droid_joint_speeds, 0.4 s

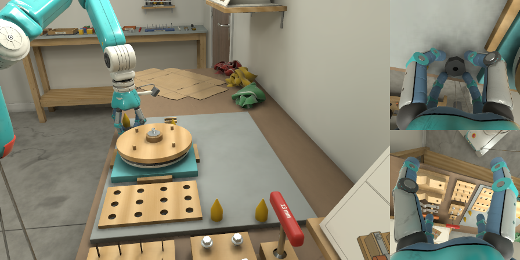R joints 116 50 -76 96 121 -97 -17, 404 -110 321, 0 0 -100, 0 100 0, 126, tips 0 -73 123, 72 0 123, 0 72 123, -72 0 123. L joints 25 121 -60 138 -93 46 32, 221 473 28, 1 0 -100, 100 -3 1, 43, tips 0 28 123, 28 0 123, 0 -28 123, -28 0 123. Torso joints 442. Base. Camera 732 -188 425, -37 82 -45, 92 40 -2

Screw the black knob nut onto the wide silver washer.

[0.00, 0.00, 0.00, 0.00, 0.00, 0.00, 0.00, 0.00, 0.000, 0.000, 0.000, 0.000, 0.000, 0.000, 0.000, 0.000, 0.000, 0.000, 0.000, 0.000, 0.00, 0.00, 0.00, 0.00, 0.00, 0.00, 0.00, 0.75, 0.000, -0.015, 0.000, -0.018, 0.000, 0.000, 0.000, 0.012, 0.000, 0.013, 0.000, -0.001, 0.000, 0.000, 0.000, 0.000]
